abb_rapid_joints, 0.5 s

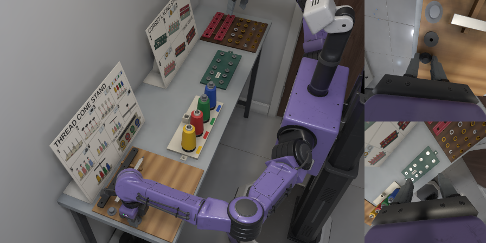R joints 148 62 69 96 -9 -149 -58, 445 -359 311, 15 -9 -99, -49 -87 0, 64. L joints 133 77 41 84 68 102 -28, 482 536 27, 1 0 -100, 1 -100 0, 31. Torso joints 584. Base. Camera 124 988 1131, 26 -61 -75, -92 -39 0
T_ROB_R: MoveAbsJ [147.6,62.3,69.0,95.6,-8.9,-149.2,-57.8], vmax, fine, tool0;
T_ROB_R: g_MoveTo 64.1;
T_ROB_L: MoveAbsJ [133.5,77.1,41.2,84.5,67.8,102.0,-28.0], vmax, fine, tool0;
T_ROB_L: g_MoveTo 31.0;
Set_torso [583.9];
Set_base [0.0,0.0,0.0];

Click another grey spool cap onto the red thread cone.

T_ROB_L: MoveAbsJ [133.1,77.2,41.2,84.5,68.0,101.4,-27.7], vmax, fine, tool0;
T_ROB_L: g_MoveTo 10.0;
